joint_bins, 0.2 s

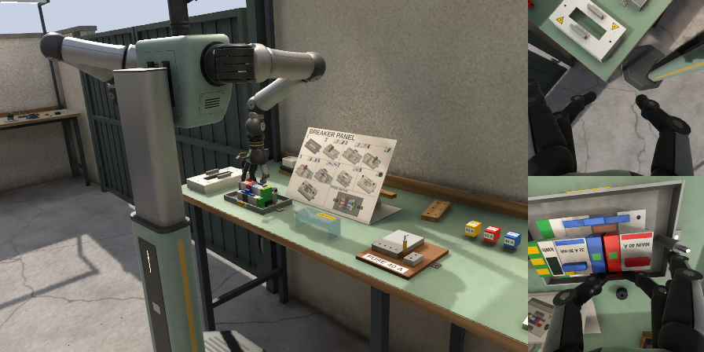R joints 87 3 -121 108 -61 -12 107, 346 8 66, -1 0 -100, 8 100 0, 18, tips 0 -19 143, 23 78 145, 0 17 145, -23 85 143. L joints 70 146 -99 133 -55 26 108, 126 458 236, 26 -40 -88, -86 -52 -2, 58, tips 0 39 145, 23 -103 129, 0 -37 147, -23 -103 129. Torso joints 897. Base. Camera -759 -1220 603, 65 70 -29, 72 -69 -6

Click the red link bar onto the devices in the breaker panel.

129 128 128 128 128 129 125 38 128 126 128 128 128 128 128 130 128 128 128 128 128 128 128 128 128 128 128 118 128 128 128 128 128 128 128 128 128 128 128 128 128 128 128 128
